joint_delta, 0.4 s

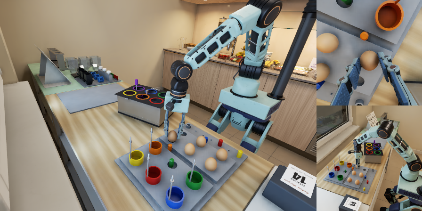R joints -18 42 -32 98 29 48 -67, 544 -51 65, 0 0 -100, 64 -77 0, 42. Torso joints 294. Base. Camera 992 341 491, -59 -67 -45, -77 64 7

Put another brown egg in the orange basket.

R480485464454492564579497 B500500500
